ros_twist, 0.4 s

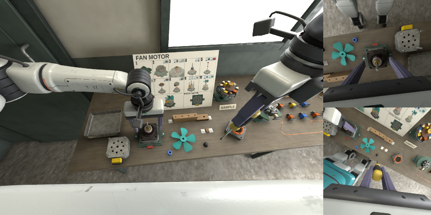R 302 -228 1082, 0 0 -100, 41 -91 0, 29. L 374 55 888, 0 0 -100, -8 100 0, 92. Base. Head -1 54. Camera 143 -1 1356, 59 -1 -81, -2 -100 0

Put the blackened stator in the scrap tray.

right_twist: {linear: {x: 0.000, y: 0.000, z: 0.000}, angular: {x: 0.00, y: 0.00, z: 0.00}}
right_gripper: {position: 0.000}
left_twist: {linear: {x: 0.000, y: 0.001, z: -0.074}, angular: {x: 0.00, y: 0.00, z: 0.00}}
left_gripper: {position: 0.092}
cmd_vel: {linear: {x: 0.000, y: 0.000}, angular: {z: 0.000}}
head: {pan: 0.00, tilt: 0.00}
